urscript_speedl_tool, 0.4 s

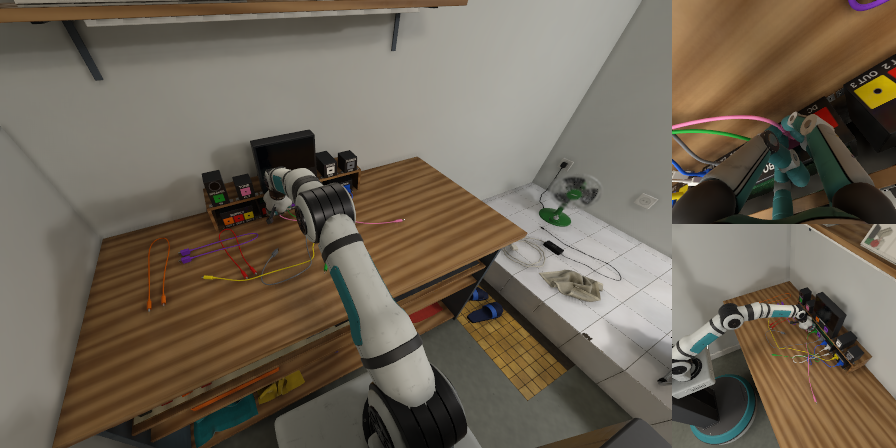R -239 697 828, -19 89 40, -40 -45 80, 22, tips 0 28 100, 8 -3 146, 10 10 147, -11 10 147, -9 -3 147. Base. Camera 735, 0 68 73, 100 0 0

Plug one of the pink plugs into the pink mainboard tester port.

speedl(in_tool([-0.001, 0.005, 0.001, 0.00, 0.00, 0.00]), a=5)
rq_move(244)
set_thumb([0.000, 0.000, 0.000])
set_index([0.000, 0.000, 0.000])
set_middle([0.000, 0.000, 0.000])
set_ring([0.000, 0.000, 0.000])
set_little([0.000, 0.000, 0.000])
set_base([0.000, 0.000, 0.000])
